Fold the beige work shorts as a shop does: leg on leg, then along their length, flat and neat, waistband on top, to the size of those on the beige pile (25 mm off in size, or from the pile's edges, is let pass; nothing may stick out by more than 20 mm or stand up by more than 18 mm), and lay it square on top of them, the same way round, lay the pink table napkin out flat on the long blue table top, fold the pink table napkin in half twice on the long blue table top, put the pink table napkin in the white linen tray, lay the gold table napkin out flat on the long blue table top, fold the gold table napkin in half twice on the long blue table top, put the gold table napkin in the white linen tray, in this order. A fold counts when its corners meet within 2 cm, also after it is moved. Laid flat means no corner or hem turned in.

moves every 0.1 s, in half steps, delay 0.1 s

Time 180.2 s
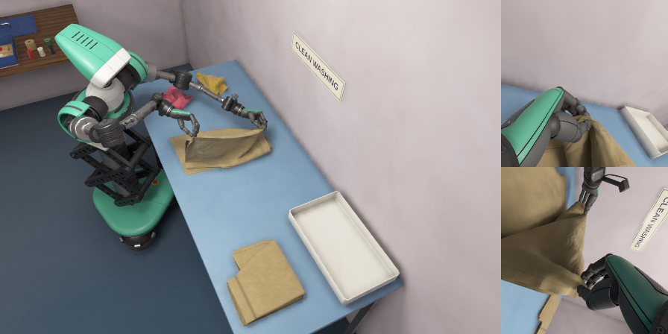C551 R437819559537549421591500542000t518546621i522562627m504559626r488553622l473555610e366769512 L519845599541531414410500457000t515455622i518439626m503443625r487448622l472446610e411836682

R513476459 L505490482e507498484
R516476461498500498500 L505490482
R514482463 L505492482
R510486467496500500500 L505494484
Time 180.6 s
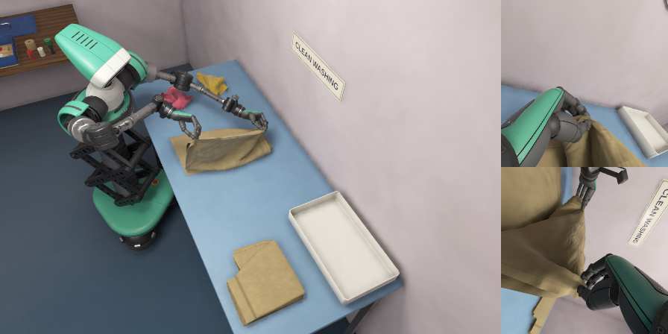C551 R440814552537548421591499542000t518546621i522562627m504559626r488553622l473555610e361768507 L520844596540531414410500457000t515455622i518439626m503443625r487448622l472446610e412836679

R508490473 L503496488
R505494482498500498500 L501496492
R501496490 L500498496
R500498498
